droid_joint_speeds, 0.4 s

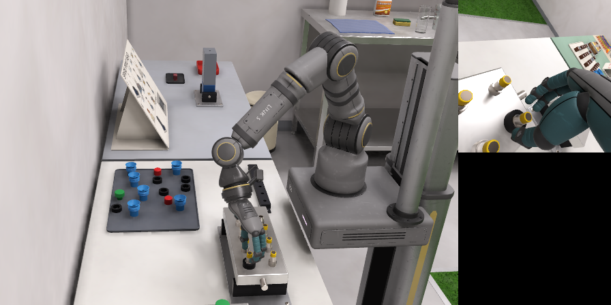R joints -49 26 -23 110 -120 -56 61, 347 287 112, 0 0 -100, -33 95 0, 34, tips 13 16 105, 20 62 106, 5 62 106. Torso joints 547. Base. Camera 546 1198 812, -14 -88 -45, -99 13 5

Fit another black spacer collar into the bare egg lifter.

[0.26, -0.36, -0.28, 0.35, -0.10, 0.00, 0.00, 0.54, 0.000, -0.004, 0.000, 0.000, 0.006, 0.000, 0.000, 0.006, 0.000, 0.000, 0.000, 0.000, 0.000]
